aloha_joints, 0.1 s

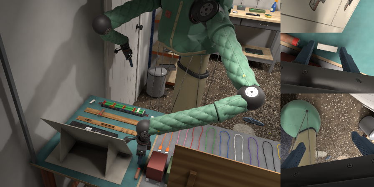R joints 83 -17 146 138 -50 -50 -121, 226 -394 86, -29 0 -96, -19 -98 6, 110. L joints 36 63 -65 97 64 -66 -4, 662 478 21, 4 -3 -100, -61 -79 0, 60. Torso joints 917. Base. Camera 1153 1152 1004, -47 -68 -57, -84 53 6
[0.631, 1.101, -1.141, 1.695, 1.109, -1.145, -0.067, 0.54, 1.450, -0.293, 2.552, 2.414, -0.877, -0.875, -2.107, 1.00, 0.917, 0.000, 0.000, 0.000]

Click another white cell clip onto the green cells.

[0.627, 1.104, -1.139, 1.698, 1.107, -1.135, -0.066, 0.18, 1.450, -0.293, 2.552, 2.414, -0.877, -0.874, -2.107, 1.00, 0.917, 0.000, 0.000, 0.000]
